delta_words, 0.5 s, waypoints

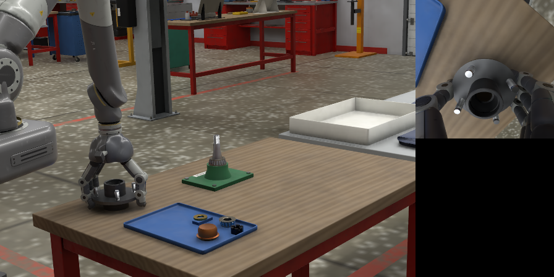R -265 574 1701, 0 100 0, -97 0 24, 111, tips 0 -71 176, 30 56 178, 0 64 178, -30 55 178. Base. Camera 599, -1 24 97, 100 4 0

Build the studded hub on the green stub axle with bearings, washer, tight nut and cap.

R right 13 up 42 away 10 tipaway 0 close 15t500535499i500485499m500474500r500486500 B500500500
